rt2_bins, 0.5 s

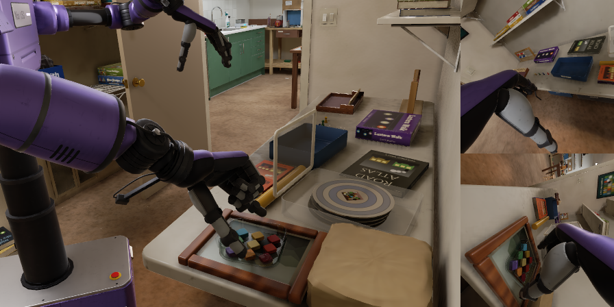R 665 -723 78, 51 -38 -77, 60 80 0, 100, tips 26 -5 218, 26 165 222, 11 76 130, -17 70 116, -37 69 104. L 763 75 344, 0 0 -100, -100 0 0, 168, tips 26 19 216, 37 -182 218, 7 -183 219, -22 -184 213, -49 -181 180. Camera 417 -1417 575, 26 88 -39, 95 -30 -4

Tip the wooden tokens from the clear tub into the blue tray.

0 128 128 110 128 128 128 105 128 128 128 128 128 128 128 128 128 127 128 128 128 128 129 128 128 128 128 128 128 0 128 128 128 128 128 128 128 128 128 128 128 128 128 128 128
